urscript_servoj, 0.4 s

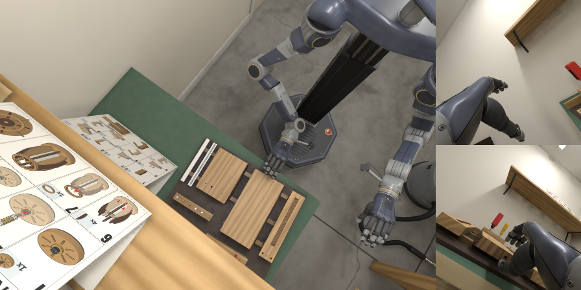R joints 51 30 -124 81 -80 -70 119, 517 -73 907, 87 0 -50, 50 0 87, 44, tips 15 17 124, 21 76 126, 4 77 125, -12 77 122, -27 79 109. L joints 76 28 -79 114 -5 -28 31, 579 250 1124, 82 0 -58, -58 0 -82, 96, tips 15 12 123, 21 -106 124, 4 -106 125, -13 -107 122, -28 -104 102. Torso joints 653. Base. Camera 781 -188 2103, -20 -12 -97, -51 86 0
servoj([0.8971, 0.5309, -2.1673, 1.4187, -1.4047, -1.2279, 2.0767]) # right
rq_move(138) # right
set_thumb([0.015, 0.017, 0.124]) # right
set_index([0.021, 0.076, 0.126]) # right
set_middle([0.004, 0.077, 0.125]) # right
set_ring([-0.012, 0.077, 0.122]) # right
set_little([-0.027, 0.079, 0.109]) # right
servoj([1.3315, 0.4834, -1.3847, 1.9843, -0.0863, -0.4945, 0.5483]) # left
rq_move(0) # left
set_thumb([0.015, 0.012, 0.123]) # left
set_index([0.021, -0.106, 0.124]) # left
set_middle([0.004, -0.106, 0.125]) # left
set_ring([-0.013, -0.107, 0.122]) # left
set_little([-0.028, -0.104, 0.102]) # left
set_torso([0.653])
set_base([0.000, 0.000, 0.0000])

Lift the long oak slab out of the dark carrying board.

servoj([0.8471, 0.5269, -2.0995, 1.3651, -1.4078, -1.1968, 2.1033]) # right
set_base([0.000, 0.000, -0.0001])
